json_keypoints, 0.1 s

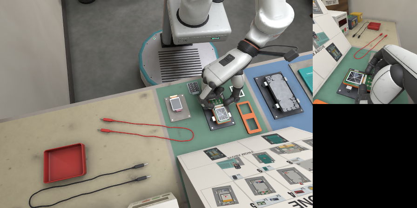R 614 -34 29, 53 5 -85, 12 -99 2, 19, tips 24 38 154, 24 95 157, 9 61 105, -14 57 94, -30 55 85. Camera 797 -280 605, -35 5 -94, 11 99 1
{"arm": {"points": [551.0, -39.4, 131.0, 612.0, -14.5, 28.8, 616.7, -53.1, 29.6], "thumb": [24.3, 38.0, 154.4], "index": [24.1, 95.2, 156.7], "middle": [8.9, 61.4, 105.5], "ring": [-14.2, 56.9, 93.7], "little": [-30.4, 55.3, 84.7]}}

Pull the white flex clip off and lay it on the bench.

{"arm": {"points": [551.2, -39.4, 130.7, 612.7, -19.7, 28.6, 616.2, -47.9, 29.2], "thumb": [24.2, 44.0, 154.4], "index": [24.6, 89.2, 156.3], "middle": [8.9, 61.4, 105.7], "ring": [-14.2, 57.0, 94.0], "little": [-30.0, 55.5, 84.5]}}
